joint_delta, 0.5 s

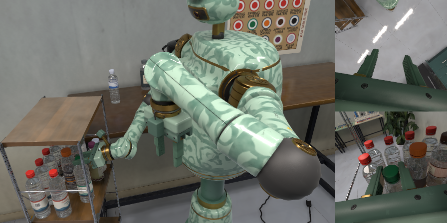R joints 28 23 -68 88 -18 -86 -60, 525 -161 1142, 93 -26 -25, -26 -96 1, 29. L joints 103 74 -76 140 -115 132 -132, 252 289 1429, -1 1 -100, -47 88 1, 50. Torso joints 643. Base. Camera 379 815 1839, -21 -86 -47, -97 25 -3

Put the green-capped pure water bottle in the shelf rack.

R590459488317487635508491 L500501500501501500500500 B500500500
